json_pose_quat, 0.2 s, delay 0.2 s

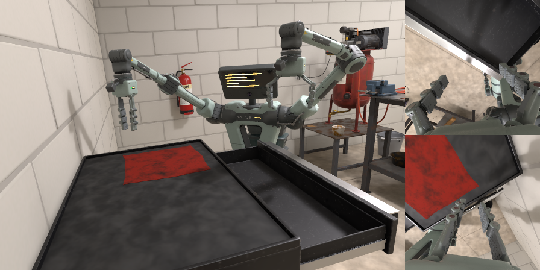R 673 -269 1073, 3 0 -100, 0 -100 0, 34. L 458 266 1110, 0 0 -100, 0 -100 0, 116. Camera 1367 451 1291, -83 -49 -28, -49 87 -7
{"right": {"position": [0.673, -0.269, 1.073], "rotation": [0.001, 1.000, 0.001, 0.016], "gripper": 0.034}, "left": {"position": [0.458, 0.266, 1.110], "rotation": [0.001, 1.000, 0.001, 0.001], "gripper": 0.116}}

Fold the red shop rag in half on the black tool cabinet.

{"right": {"position": [0.705, -0.271, 1.011]}, "left": {"position": [0.459, 0.266, 1.110]}}
